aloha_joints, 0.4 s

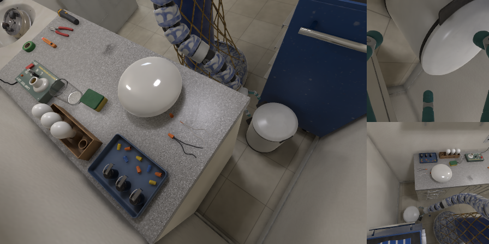R joints -20 -8 15 19 16 -7 25, 464 -310 419, 57 2 -82, 82 3 57, 126, tips 0 -71 147, 62 36 146, -61 36 147. Torso joints 583. Camera 595 -805 1414, -37 18 -91, 79 58 -21
[-0.353, -0.148, 0.264, 0.340, 0.285, -0.122, 0.440, 0.89, 0.000, -0.071, 0.147, 0.062, 0.036, 0.146, -0.061, 0.036, 0.147, 0.583]

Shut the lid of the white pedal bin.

done
